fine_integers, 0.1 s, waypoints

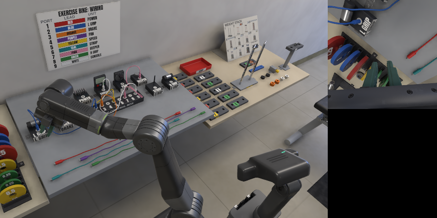R 579 364 143, 17 33 -93, -72 -60 -34, 19. Base. Camera -215 483 974, 54 -50 -68, -60 -79 12
57868,36442,14262,-25184,11364,-283,1873,0,0,0

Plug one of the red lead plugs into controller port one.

54741,33874,10279,-21889,14358,3389,1873,-7,1,2
